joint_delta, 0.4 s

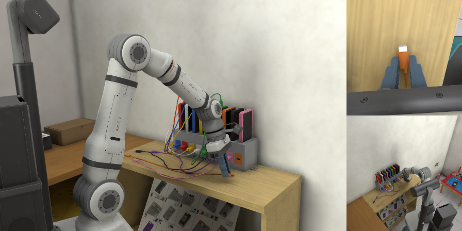R joints -10 13 118 -21 44 80, 517 29 37, 16 -22 -96, -82 -57 0, 15. Torso joints 316. Camera -184 -921 532, 45 86 -24, 88 -47 -4

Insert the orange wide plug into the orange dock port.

R505492500527463306485
